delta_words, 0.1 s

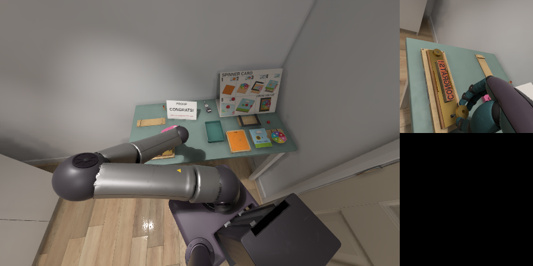R -183 709 387, 0 100 0, -79 0 62, 18, tips 15 28 124, 24 61 126, 6 60 125, -10 42 56, -22 41 51. Base. Head -32 56. Camera 789, 0 83 56, 100 0 0

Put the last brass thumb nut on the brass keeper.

R down 7 close 15t500513497i499493498m499493498r500500500l501500500 B500500500
